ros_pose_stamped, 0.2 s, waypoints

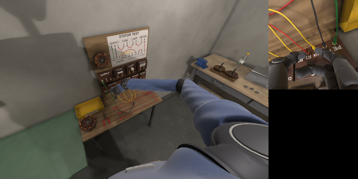R 904 -82 158, 72 3 -70, 20 95 25, 4, tips 0 -33 170, 15 13 176, -15 -25 120. Base. Head -20 45. Camera 134 -33 930, 66 -23 -72, -34 -94 0
pose: {position: {x: 0.9044, y: -0.0820, z: 0.1576}, orientation: {x: 0.142, y: 0.910, z: 0.076, w: 0.382}}
gripper: {position: 0.0043}
thumb: {thumb_x: 0.0000, thumb_y: -0.0329, thumb_z: 0.1704}
index: {index_x: 0.0152, index_y: 0.0128, index_z: 0.1761}
middle: {middle_x: -0.0152, middle_y: -0.0251, middle_z: 0.1196}
base: {forward: 0.0000, left: 0.0000, turn_left: 0.000}
head: {pan: -0.342, tilt: 0.792}

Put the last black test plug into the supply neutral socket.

pose: {position: {x: 0.9005, y: -0.1211, z: 0.1676}, orientation: {x: 0.146, y: 0.910, z: 0.075, w: 0.381}}
gripper: {position: 0.0010}
thumb: {thumb_x: 0.0000, thumb_y: -0.0319, thumb_z: 0.1699}
index: {index_x: 0.0152, index_y: 0.0088, index_z: 0.1764}
middle: {middle_x: -0.0152, middle_y: -0.0253, middle_z: 0.1200}
